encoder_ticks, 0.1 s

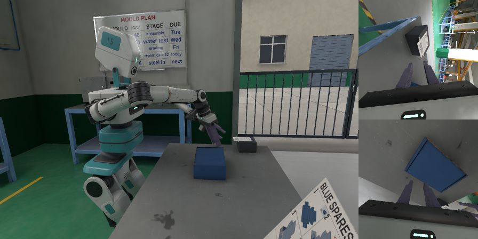R joints 111 26 -111 85 -81 62 27, 598 -94 180, 33 16 -93, -49 87 -2, 36. L joints 81 67 -105 98 -138 7 -39, 632 273 103, 78 -42 -46, 47 -8 88, 36. Torso joints 318. Base. Camera 610 -1092 544, -19 95 -23, 98 19 -4
3315,2349,784,3012,1129,2756,2359,36,2971,2807,858,3166,484,2126,1603,36,318,0,0,2048

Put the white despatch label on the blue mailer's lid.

3321,2346,778,2995,1124,2761,2422,36,2747,2819,1086,3124,352,2056,1609,36,318,0,0,2048
